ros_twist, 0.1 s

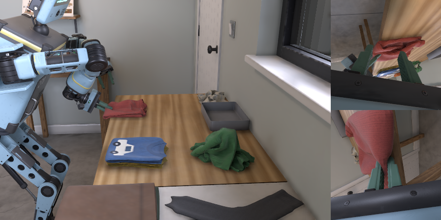R 415 0 14, 86 0 -50, -50 0 -86, 9. L 394 180 96, 34 -57 -75, 91 1 41, 49. Base. Camera 621 -1550 602, 5 93 -36, 100 -5 0

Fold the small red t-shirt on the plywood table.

right_twist: {linear: {x: 0.006, y: 0.000, z: 0.074}, angular: {x: 0.01, y: 0.16, z: 0.00}}
right_gripper: {position: 0.008}
left_twist: {linear: {x: 0.000, y: 0.000, z: 0.000}, angular: {x: 0.00, y: 0.00, z: 0.00}}
left_gripper: {position: 0.049}
cmd_vel: {linear: {x: 0.000, y: 0.000}, angular: {z: 0.00}}
